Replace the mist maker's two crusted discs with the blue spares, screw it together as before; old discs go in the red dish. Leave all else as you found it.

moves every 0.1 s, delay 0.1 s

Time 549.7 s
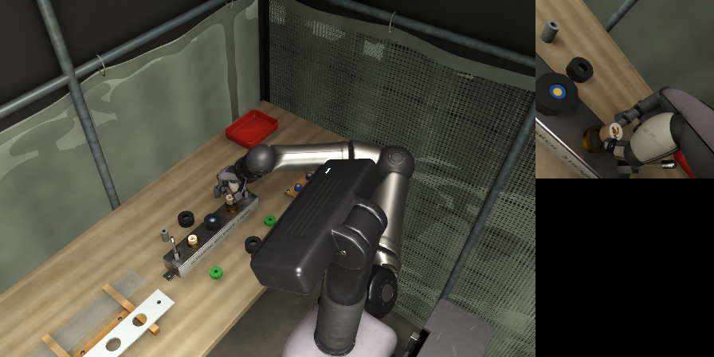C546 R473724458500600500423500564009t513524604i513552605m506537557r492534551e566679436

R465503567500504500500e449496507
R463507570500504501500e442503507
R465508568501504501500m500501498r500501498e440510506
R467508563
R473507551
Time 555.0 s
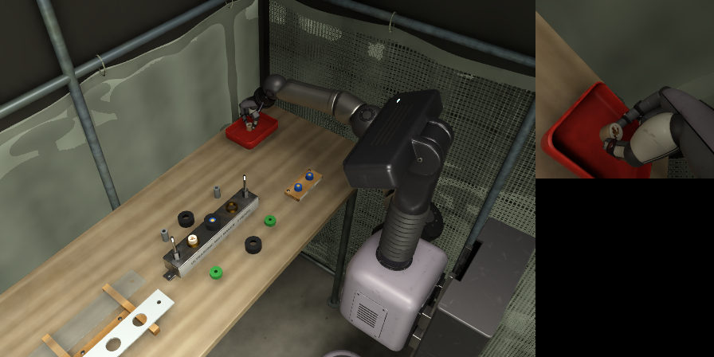C546 R485733540500600500427500569009t513524604i513552605m506538553r492536547e562685479

R500515498
R501509498
hold
hold
R500499499
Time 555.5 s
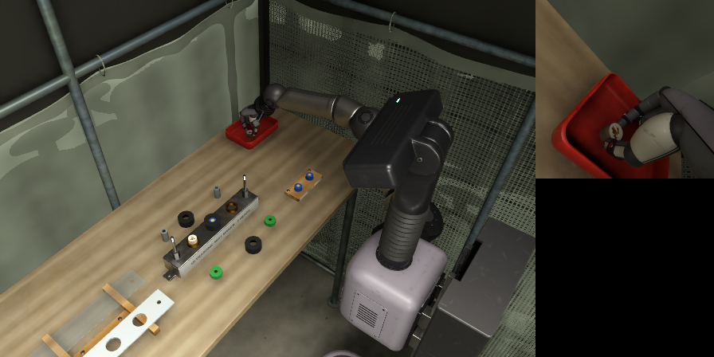C546 R485739540500600500427500569009t513524604i513552605m506538553r492536547e562687480

R500499499
hold
Rt501505499i501495499
Rt500501500i500499500
Rt500498500i500501500
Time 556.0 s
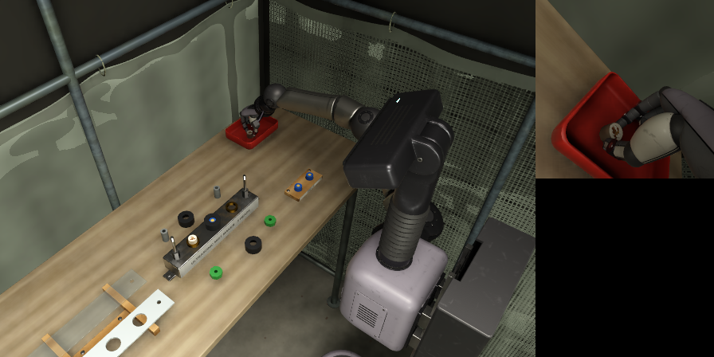C546 R485739540500600500427500569010t513523604i513553605m506538553r492536547e562687480

Rt500497500i500503500
Rt500496500i500504500
Rt500494500i500508500m500500502r500499502
Rt500496500m500499506r500499504
Rm500498506r500499504
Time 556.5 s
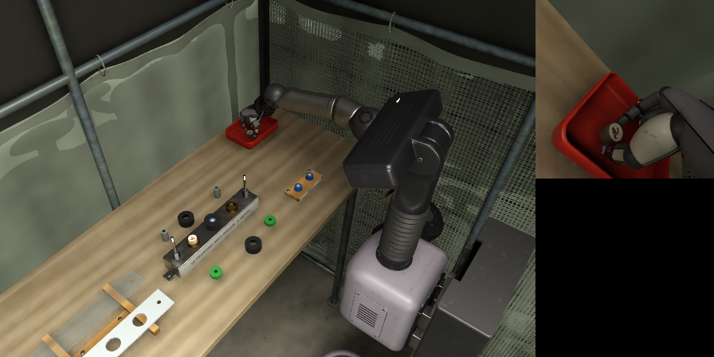C546 R485739540500600500427500569018t513518604i513559605m506538554r492536548e562687480

Rm499499506r500499505
Rm499500504r500499504
R500493499r500499504
R500482499m500500502
R504473494500503500500m500500501
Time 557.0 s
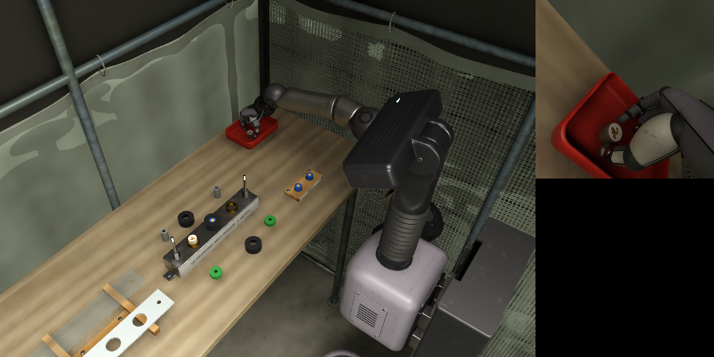C546 R485738540500600500427500569020t513516604i513562605m505536561r492534555e562687480

R512470484500507500500
R525475471500513500500e538471497
R538484457500520500500e552469495
R547493447500525500500e557472492
R551500441500528500500e555477490
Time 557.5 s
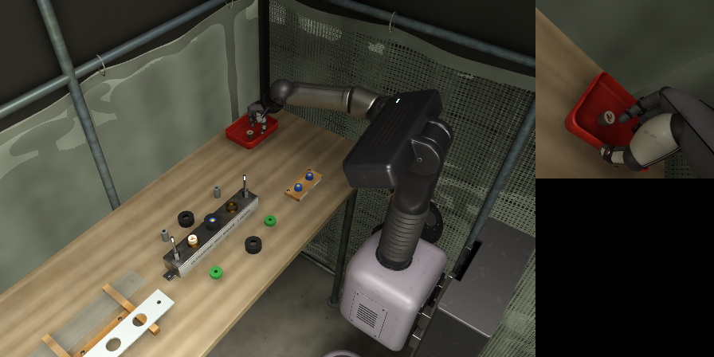C546 R493729530500600500439500579020t513516604i513562605m505536562r492534555e572678479

R552503439500529500500e550484489
R553505439500529500500e544490489
R552505440500529500500e539494490
R552505441500529499500e533497490
R548505446500527499500e528504494
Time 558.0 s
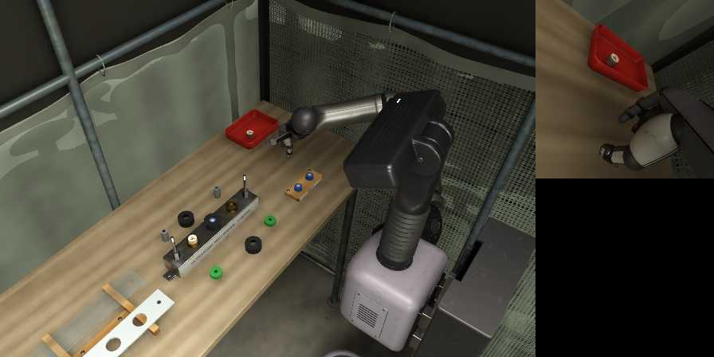C546 R514731506499600500475499597020t513516604i513562605m505536562r492534555e593671474

R541504453500522499500e524514500
R531503465499515499500e519519504
R521502476499509499500e514519505
R513501486e508513503
R506500492e504508502
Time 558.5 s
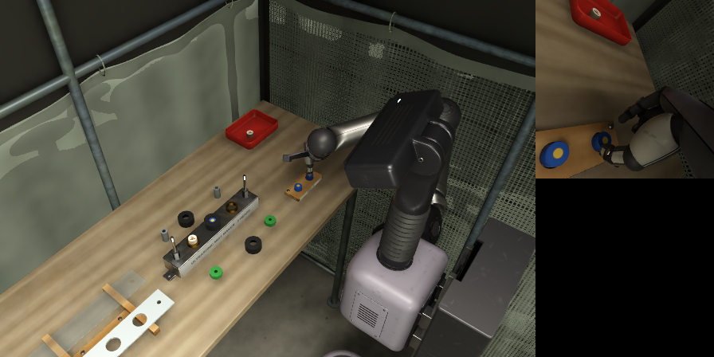C546 R528732490499600500500500600020t513516604i513562605m505536562r492534555e603676473

hold
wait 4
R499500500
hold
hold
hold
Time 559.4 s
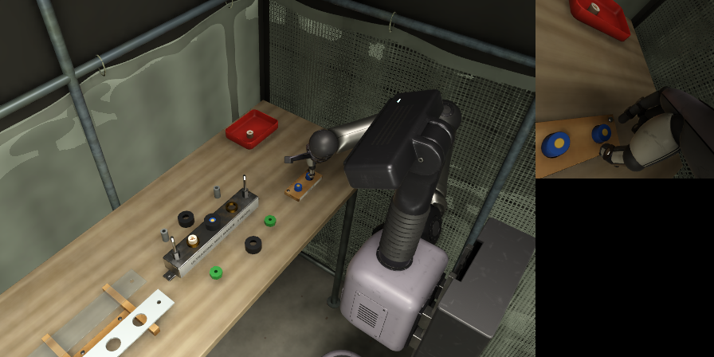C546 R529732489500600500501500600020t513516604i513562605m505536562r492534555e604677474

R499507501
R498514502
R498518502
R498515501
R499510500
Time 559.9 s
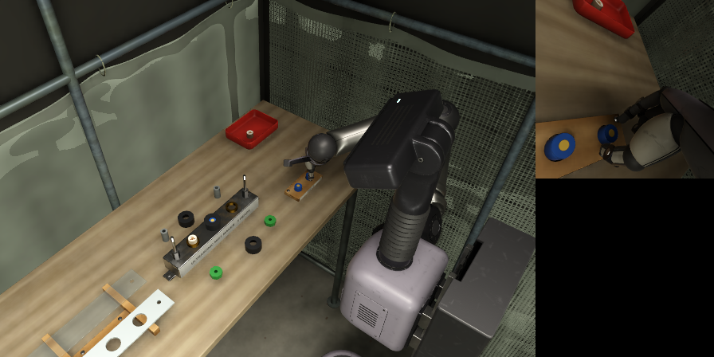C546 R528737489500600500501500600020t513516604i513562605m505536562r492534555e603678475

hold
hold
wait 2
Rt500507501i500492500
Rt500511500i500488500
Rt500511500
